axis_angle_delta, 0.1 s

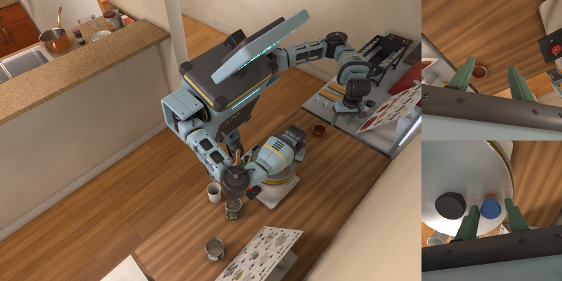R 389 7 236, 0 1 -100, 93 36 0, 43. L 442 323 310, 0 0 -100, -70 -71 0, 56. Base. Camera 651 -603 1209, -49 37 -79, 67 74 -7

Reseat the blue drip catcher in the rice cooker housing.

right position: 0.0 0.0 0.5
left position: 0.0 0.0 0.0
base: 0.0 0.0 0.0
